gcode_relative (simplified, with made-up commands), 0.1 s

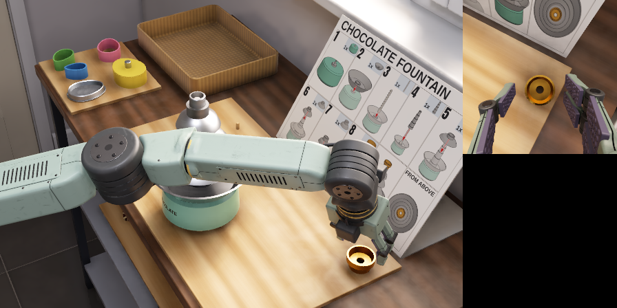R 806 -475 935, 39 10 -91, 26 -97 0, 68. Base. Camera 95 -932 1767, 52 58 -62, 74 -67 0

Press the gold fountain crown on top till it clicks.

G91 G1 X0.4 Y-0.1 Z0.3
